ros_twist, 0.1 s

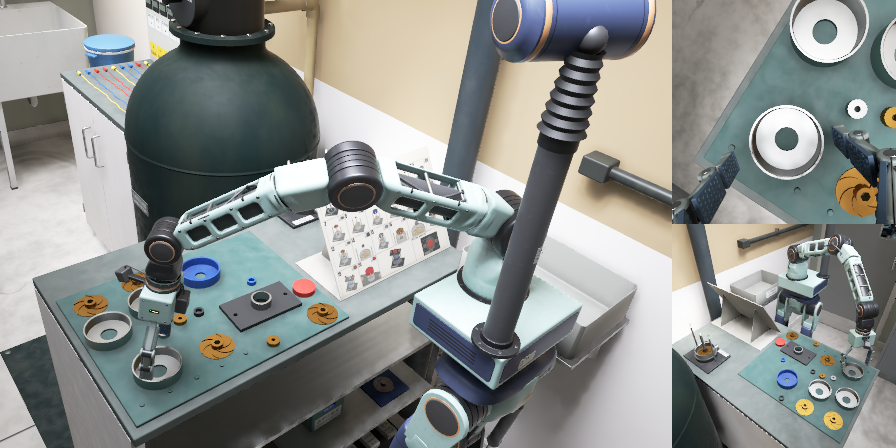R 389 586 73, 10 12 -99, 75 -66 0, 114. Base. Camera -464 913 974, 62 -57 -55, -64 -77 8

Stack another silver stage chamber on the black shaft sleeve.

twist: {linear: {x: 0.000, y: 0.000, z: -0.065}, angular: {x: 0.00, y: 0.00, z: 0.00}}
gripper: {position: 0.114}
cmd_vel: {linear: {x: 0.000, y: 0.000}, angular: {z: 0.00}}
